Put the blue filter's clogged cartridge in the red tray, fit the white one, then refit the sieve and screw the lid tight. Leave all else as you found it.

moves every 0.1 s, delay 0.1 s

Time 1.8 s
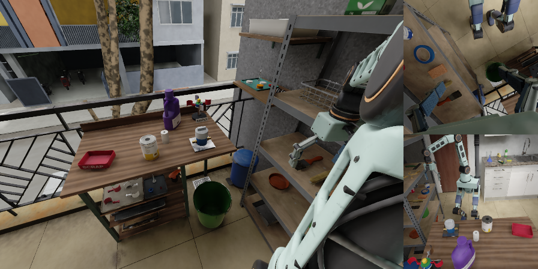C537 R591599339500600500400500493138e541506273

hold
B502502501
B507506502
B514512503
B521518505
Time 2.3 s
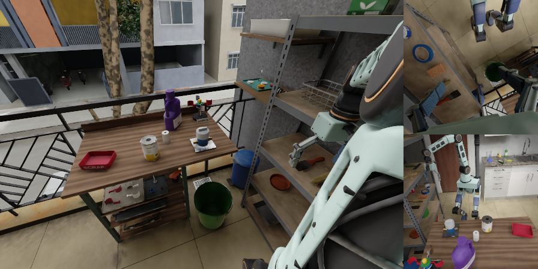C537 R591599340500600500400500492138e541506272

B528523507
B533527509
B537531510
B539533510
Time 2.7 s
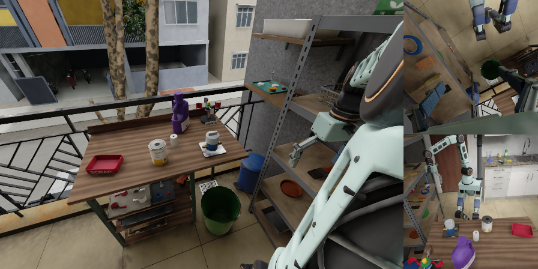C537 R591599339500600500400500493138e542506271

B541535511
B542535511
B541535511
B538533510
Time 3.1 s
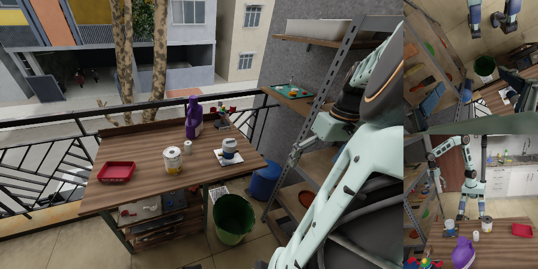C537 R591599339500600500400500493138e543506270

B535530509
B531526508
B527522507
B521518506
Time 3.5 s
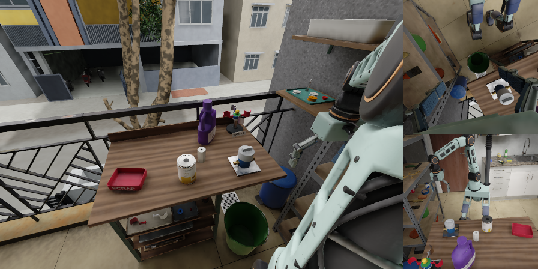C537 R591599339500600500400500493138e542506271

B514512504
B507506502
hold
hold
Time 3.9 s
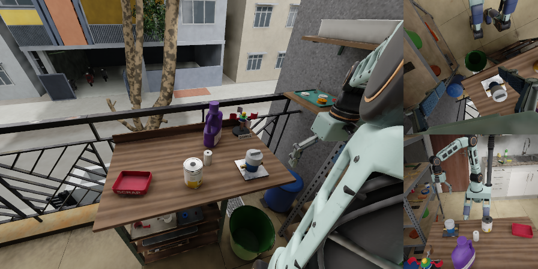C537 R591599339500600500400500493138e541506273

hold
hold
R499500502500501500464
R494501510500508500500
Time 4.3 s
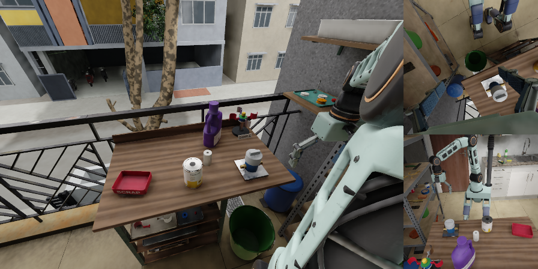C537 R591599339500600500400500493138e541506273

R488502519500518500500
R485504526500533500500
R484505528500545500500
R484508527500549500500
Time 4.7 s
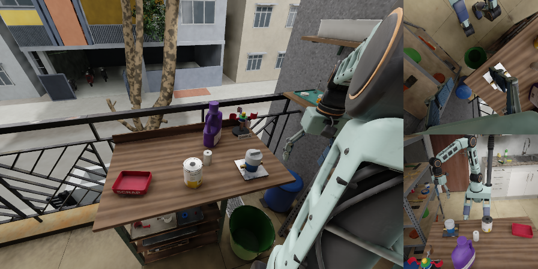C537 R586600348500600499405500530102e541507277

R485508525501551500500
R486509523501551500500
R487509521501550500500
R488510520501550500500
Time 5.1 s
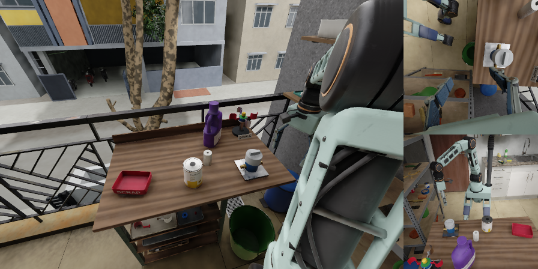C537 R580604359500600499452500588102e540509285

R488510520500551500500
R488510520500550500500
R488511520501550500500
R488511520501551500500
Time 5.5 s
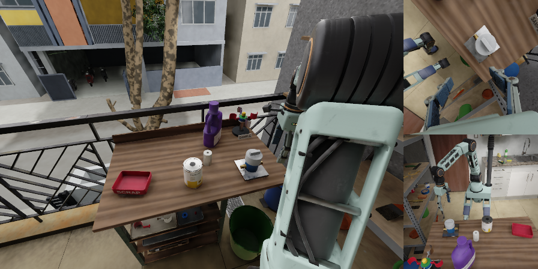C537 R574608368500600499527501596102e538512293

R488512520501550500500
R488512520501550500500
R487513520500550500500
R486514523500549500500
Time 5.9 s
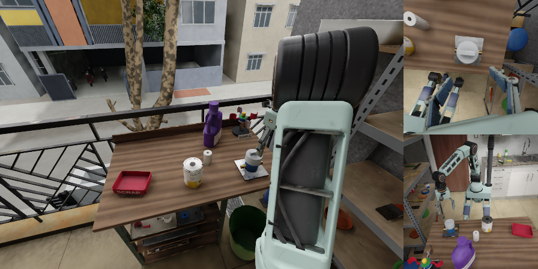C537 R569613377500600500587500550102e534516301

R485516524501549500500
R486514522501542499500
R489511519500532499500
R493507512500518500500
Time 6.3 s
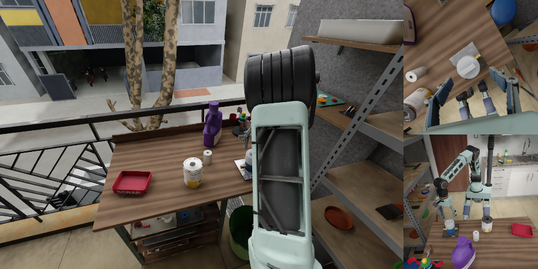C537 R563620387500600499599500484102e528522311

hold
hold
hold
hold
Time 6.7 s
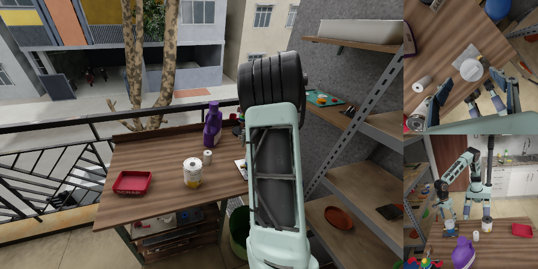C537 R562621388500600499597500474102e527524314

R501512499501500500497
R502524498501501500500
R502527499500501500500
R501524500
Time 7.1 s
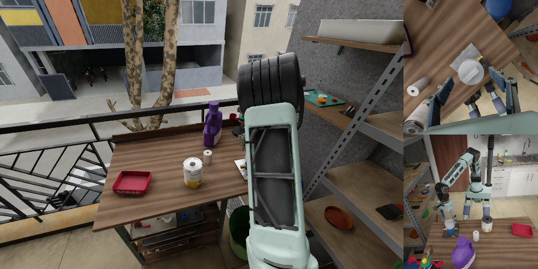C537 R562628388500600500596500474099e527525315

R500517499
R500510499
R500504500
hold
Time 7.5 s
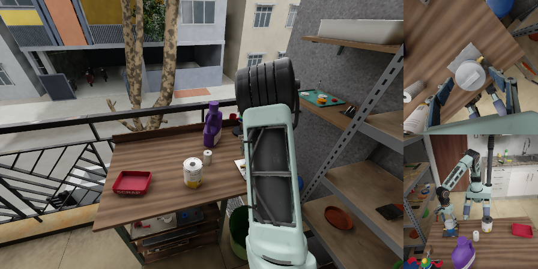C537 R562634388500600500596500474099e527527317

hold
R500500500500500500460
R500500500500500500460
R500500500500500500460
R500500500500500500460
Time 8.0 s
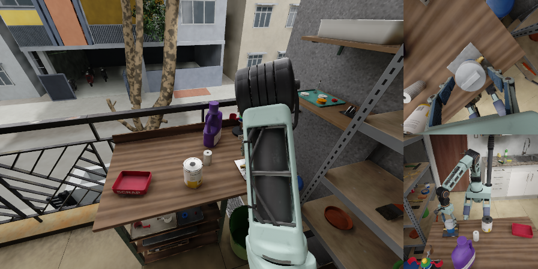C537 R562634388500600500596500474088e527527317

R500500500500500500460
R500500500500500500490
R500500500500500500490
R500500500500500500490
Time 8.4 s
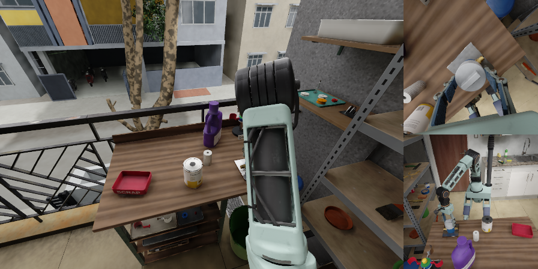C537 R562634388500600500596500474076e527527317

hold
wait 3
R500503500
R500506500500498500500
R500506500500492500500
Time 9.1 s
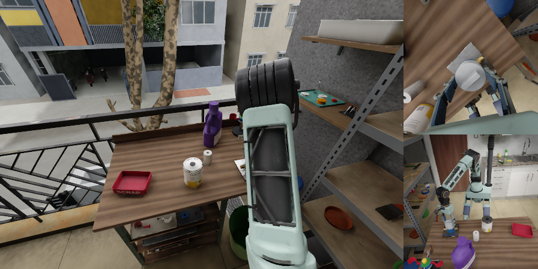C537 R562634388500600500596500474075e527527318

R500506500500483500500
R500506500500470500500
R500506500499459500500
R500506500499451500500e516497497
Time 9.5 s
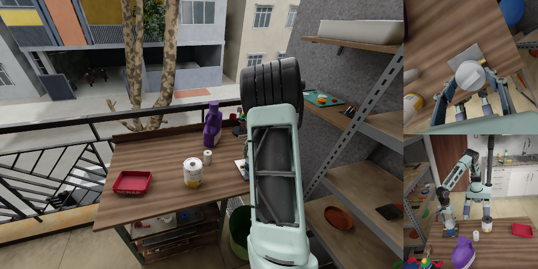C537 R562634388500600500600500505075e529527317

R500506500499447500500
R500506500499446500500
R500505500499446500500
R500505500499446500500
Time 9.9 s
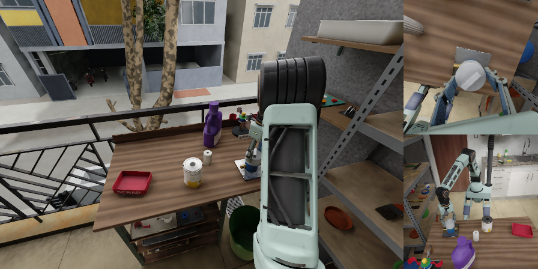C537 R563634388500600500567500574075e535525316

R500504500500447500500
R500504500500446500500
R500503500500446500500
R500503500500446500500
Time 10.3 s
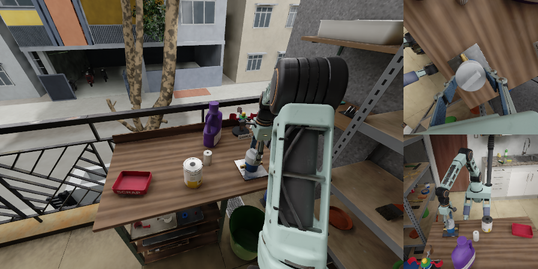C537 R563634388500600500492500600075e541525314

R500502500500447499500
R500501500500447499500
R499501500500446500500
R499501500500446500500
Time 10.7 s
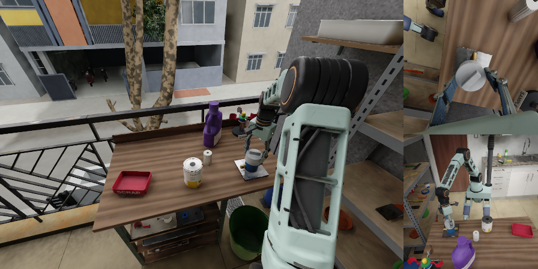C537 R562634388500600500423500563075e546524313

R499501500500446500500
R499501500500446500500
R499501500500447500500
R499501499500447500500e516502496
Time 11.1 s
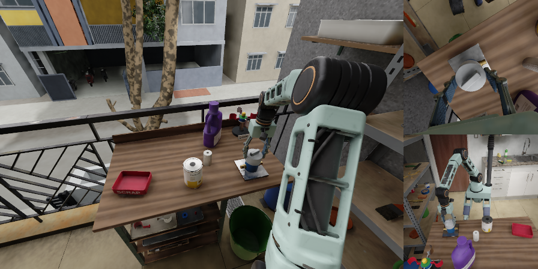C537 R562634388500600500401500487075e551525312

R499501499501447500500
R499501499501447500500
R499501499501447500500
R499501499501447500500
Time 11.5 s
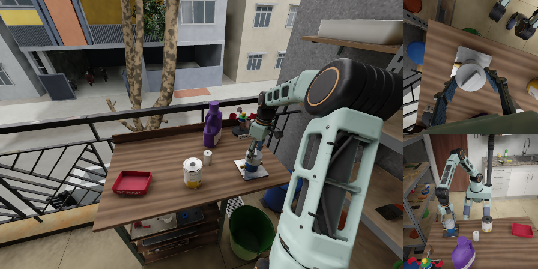C537 R562634388500600499441500419075e558526310

R499501499501447500500
R500501499501446501500
R500501499501446501500
R500501499501447501500
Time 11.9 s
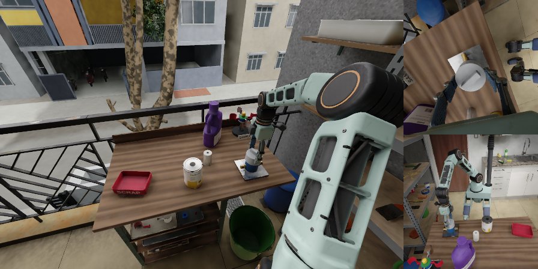C537 R562633388501600499518499402075e564528309

R500501499501447501500
R500501499501451501500
R500501499501456501500
R500501499501461501500e516508496
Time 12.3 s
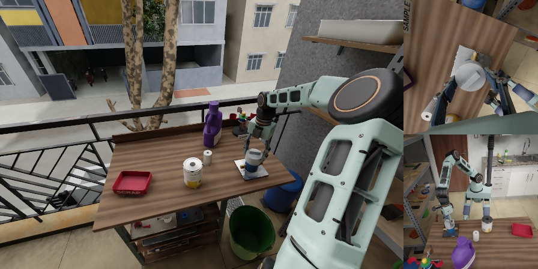C537 R562633388501600499581499442075e569530308

R500501499500468501500
R500501499500481501500
hold
hold
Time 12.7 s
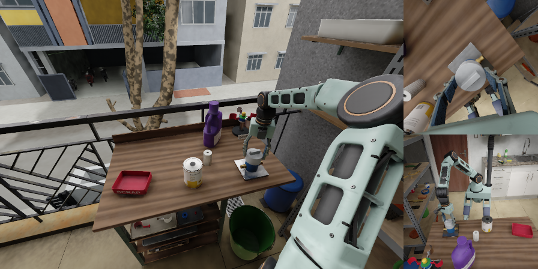C537 R562633388501600500597499477075e574532308

R500501499500500501515
hold
hold
hold
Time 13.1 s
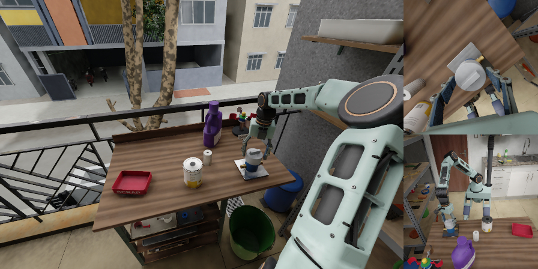C537 R562633388501600500597499477091e574532308

R500500500500503501500
R500500500500514500500
R500500500500527500500
R499499501500537500500
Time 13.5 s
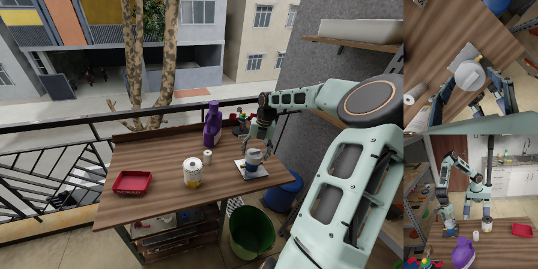C537 R562633388500600500593500463091e573532307

R500499501500543500500
R500500501500548500500
R500500500500552500500
R500500500500554500500
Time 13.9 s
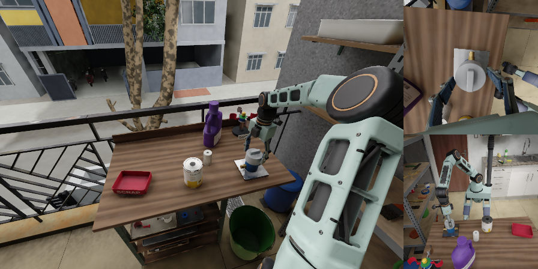C537 R562633388500600500548500412091e568529308

R500500500499554500500
R500500501499553500500
R500500501500554500500
R500499500500555500500
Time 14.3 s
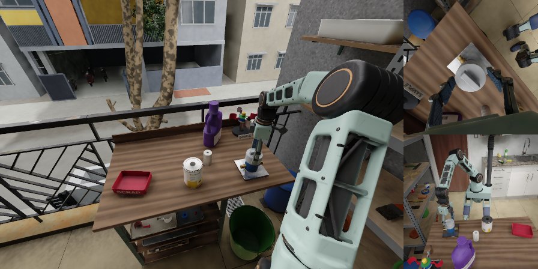C537 R562633388500600500468500405091e561527309

R500499500499554500500
R500500500499554500500
R500501500500553499500e490498502
R500500500500553499500
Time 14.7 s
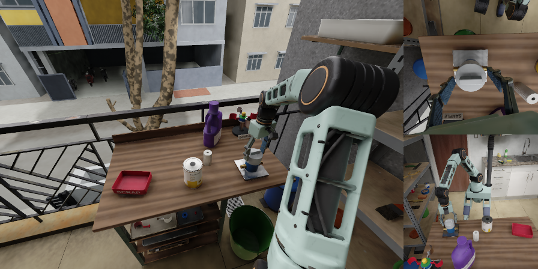C537 R562633388500600500408500460091e555525310

R500500500500554500500
R500500500500554500500
R500500500500554500500
R500500500500554500500
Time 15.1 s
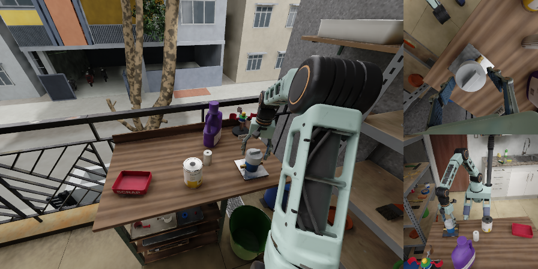C537 R562633388500600500409500541091e549524311

R500500500500554500500
R500500500500554500500
R500500500500554500500
R500500500500554500500
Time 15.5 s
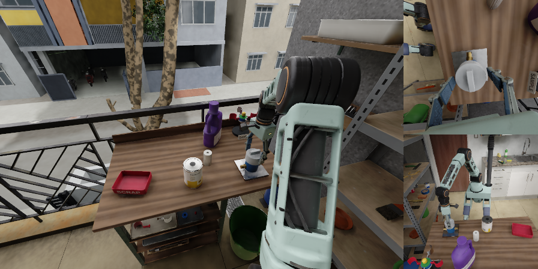C537 R562633388500600500468500595091e544524313

R500500500500555500500
R500500500500555500500
R500500500500555500500
R500500500500554500500
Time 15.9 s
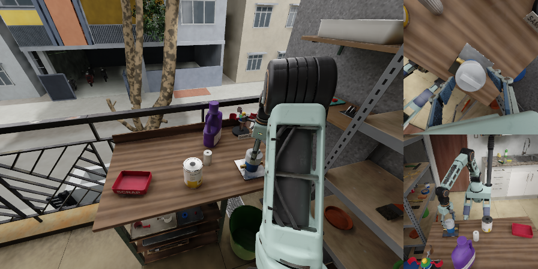C537 R562633388500600500550500587091e538525314

R500500500500554500500e490501503
R500500500500555499500
R500500500500554499500
R499500500500549500500
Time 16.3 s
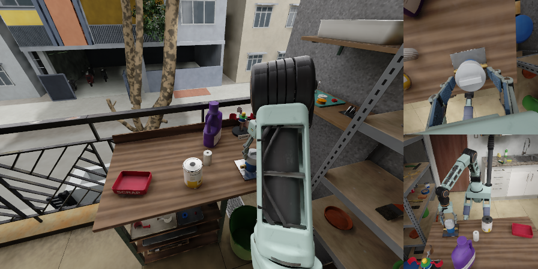C537 R562633388500600500598500521091e532526316

R500500499500542500500
R500500500500528500500
R500500500500513500500
R501500500500504500500
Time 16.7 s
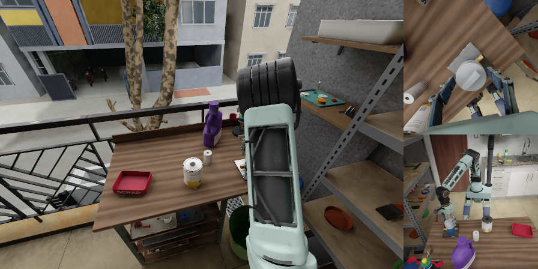C537 R562633388500600500595500468091e527527317

hold
hold
R500500500500500500460
R500500500500500500460
R500500500500500500460
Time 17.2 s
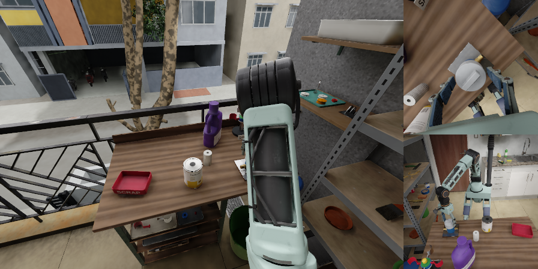C537 R562633388500600500594500466090e527527317

R500500500500500500460
R500500500500500500490
R500501500500500500490
R500501500500500500490
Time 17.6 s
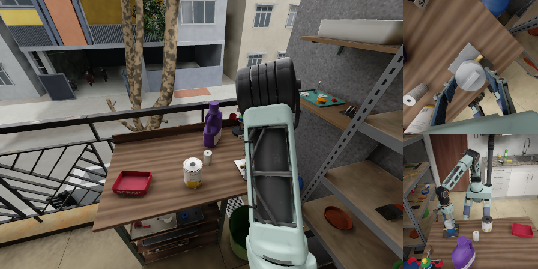C537 R562633388500600500594500466076e527527317

hold
R500501500500491500500
R500501500500475500500
R500501500500461500500
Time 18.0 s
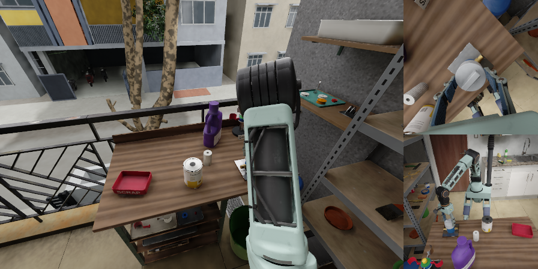C537 R562633388500600500596500472075e528527317

R500501500500452500500
R500501500500447500500
R500501500500445500500
R500501500500444500500
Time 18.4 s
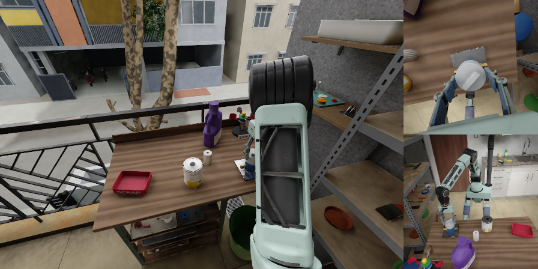C537 R562633388500600500592500539075e532525316

R500501500500445500500
R500501500500445500500
R500501500500445500500
R499501500500445500500
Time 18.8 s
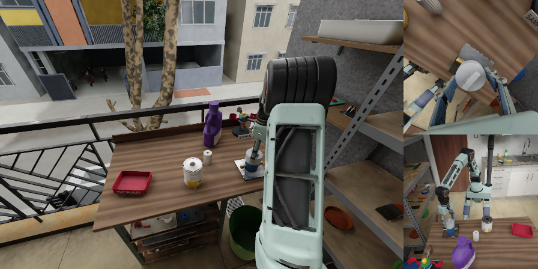C537 R562633388500600500532500595075e538524314

R499501500500445500500
R499501500500445500500
R500501500500445500500
R500501500500445500500
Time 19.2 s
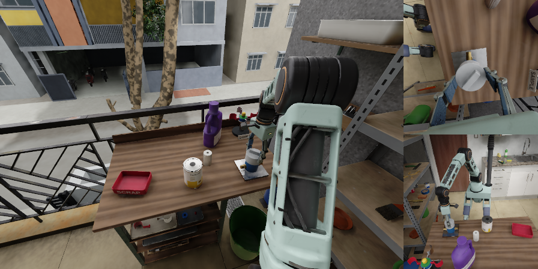C537 R562633388500600500452500588075e543524313

R500501500500445500500
R500501500500445500500
R500501500500445500500
R500501500500445500500
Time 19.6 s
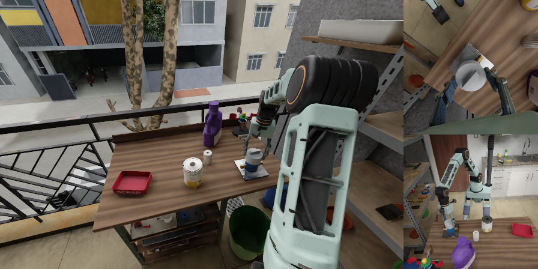C537 R562633388500600500403500523075e549524312

R500501500500445500500
R500501500501445500500
R500501500501445500500
R500501500501446500500
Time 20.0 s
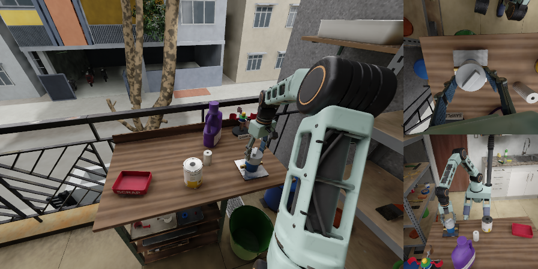C537 R562632388500600500418500442075e554525310

R500501500501446500500
R500501500501445500500
R500501500501445501500
R500501500501445501500e519506496
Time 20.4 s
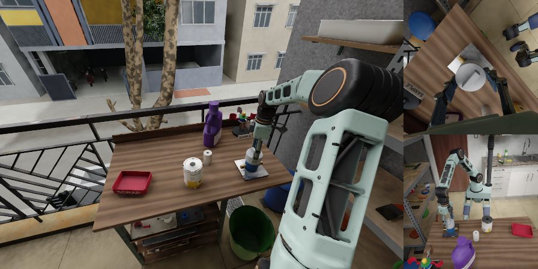C537 R562632388500600499487499401075e560526310

R500501500501445501500
R500501500501445501500
R500501500501445501500
R500501500501448501500
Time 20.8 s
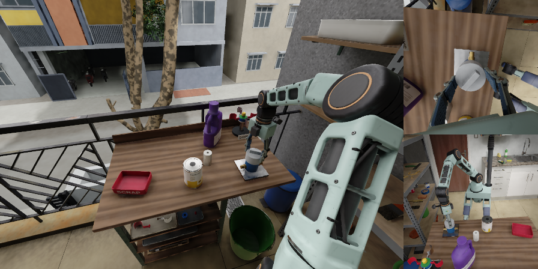C537 R562632388501600499566499425075e567529308

R500501500500451501500
R500500500500463500500
R500498500500483500500
R500497500
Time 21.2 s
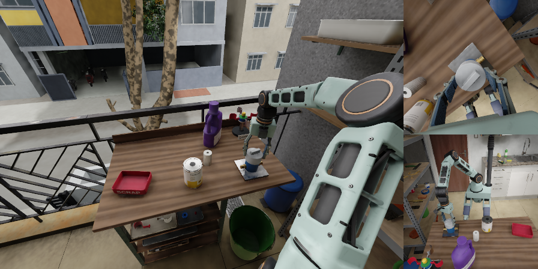C537 R562632388500600500599500485075e573531307

R500497500
R500499500500500500500
hold
hold
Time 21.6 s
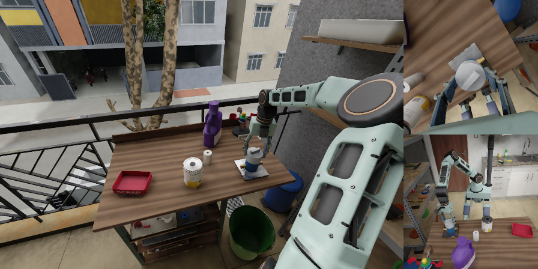C537 R562631388500600500599500488075e573531307

R500488500
R499476500500501500500
R491472497500506500500
R481477495500511500500
